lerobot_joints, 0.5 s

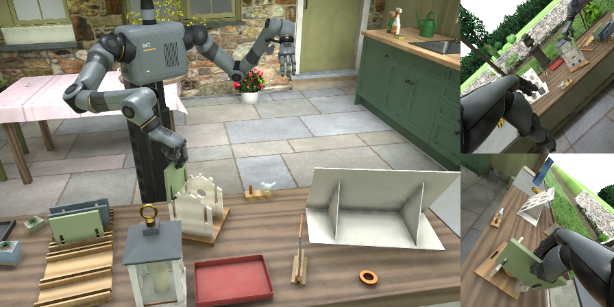R joints 40 53 -29 86 70 -64 -13, 678 -280 1075, 1 -1 -100, 80 60 1, 3, tips 17 36 123, 24 55 124, 6 54 124, -13 42 57. L joints 11 41 32 116 77 -99 -26, 502 401 1205, 17 -14 -98, -74 63 -22, 96, tips 17 13 122, 29 -106 123, 6 -107 125, -18 -107 121. Torso joints 796. Base. Camera 1585 -753 1640, -70 54 -47, 62 78 -3
{"right_j1.pos": 39.7, "right_j2.pos": 52.6, "right_j3.pos": -28.7, "right_j4.pos": 86.0, "right_j5.pos": 70.4, "right_j6.pos": -64.0, "right_j7.pos": -12.7, "right_grip.pos": 3, "right_thumb_x.pos": 16.7, "right_thumb_y.pos": 35.6, "right_thumb_z.pos": 122.9, "right_index_x.pos": 24.2, "right_index_y.pos": 55.1, "right_index_z.pos": 124.3, "right_middle_x.pos": 5.6, "right_middle_y.pos": 54.5, "right_middle_z.pos": 124.3, "right_ring_x.pos": -13.5, "right_ring_y.pos": 42.0, "right_ring_z.pos": 56.9, "left_j1.pos": 11.4, "left_j2.pos": 40.8, "left_j3.pos": 31.8, "left_j4.pos": 116.2, "left_j5.pos": 76.8, "left_j6.pos": -98.6, "left_j7.pos": -26.1, "left_grip.pos": 100, "left_thumb_x.pos": 16.9, "left_thumb_y.pos": 12.7, "left_thumb_z.pos": 122.0, "left_index_x.pos": 29.1, "left_index_y.pos": -106.0, "left_index_z.pos": 123.5, "left_middle_x.pos": 5.6, "left_middle_y.pos": -106.9, "left_middle_z.pos": 124.6, "left_ring_x.pos": -18.0, "left_ring_y.pos": -107.0, "left_ring_z.pos": 121.0, "t1.pos": 795.8, "forward.pos": 0.0, "left.pos": 0.0, "turn_left.pos": 0.0}

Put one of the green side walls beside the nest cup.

{"right_j1.pos": 37.6, "right_j2.pos": 49.8, "right_j3.pos": -29.9, "right_j4.pos": 82.5, "right_j5.pos": 69.7, "right_j6.pos": -59.5, "right_j7.pos": -16.4, "right_grip.pos": 0, "right_thumb_x.pos": 20.8, "right_thumb_y.pos": 65.2, "right_thumb_z.pos": 109.1, "right_index_x.pos": 23.2, "right_index_y.pos": 39.7, "right_index_z.pos": 117.6, "right_middle_x.pos": 5.6, "right_middle_y.pos": 40.0, "right_middle_z.pos": 116.6, "right_ring_x.pos": -13.2, "right_ring_y.pos": 41.2, "right_ring_z.pos": 57.3, "left_j1.pos": 11.4, "left_j2.pos": 40.8, "left_j3.pos": 31.8, "left_j4.pos": 116.2, "left_j5.pos": 76.8, "left_j6.pos": -98.6, "left_j7.pos": -26.1, "left_grip.pos": 100, "left_thumb_x.pos": 16.8, "left_thumb_y.pos": 12.6, "left_thumb_z.pos": 122.0, "left_index_x.pos": 29.1, "left_index_y.pos": -106.0, "left_index_z.pos": 123.5, "left_middle_x.pos": 5.6, "left_middle_y.pos": -106.9, "left_middle_z.pos": 124.6, "left_ring_x.pos": -18.0, "left_ring_y.pos": -107.0, "left_ring_z.pos": 121.0, "t1.pos": 795.9, "forward.pos": 0.0, "left.pos": 0.0, "turn_left.pos": 0.0}
